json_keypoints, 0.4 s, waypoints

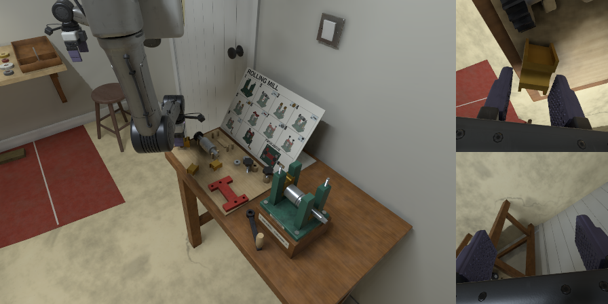R 392 -400 288, 0 0 -100, 0 -100 0, 94. L -14 -75 34, 0 0 -100, 5 100 0, 44. Base. Camera -116 827 767, -9 -73 -67, -99 11 0
{"right": {"points": [391.8, -399.7, 408.5, 391.7, -342.7, 288.5, 391.7, -456.7, 288.5]}, "left": {"points": [-14.0, -74.6, 154.5, -12.1, -42.9, 34.4, -15.5, -107.0, 34.6]}, "base": [0.0, 0.0, 0.000]}

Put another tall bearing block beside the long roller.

{"right": {"points": [391.3, -399.4, 408.4, 391.3, -342.4, 288.4, 391.2, -456.4, 288.5]}, "left": {"points": [-14.0, -74.5, 154.9, -13.2, -62.8, 34.9, -14.5, -86.8, 34.9]}}
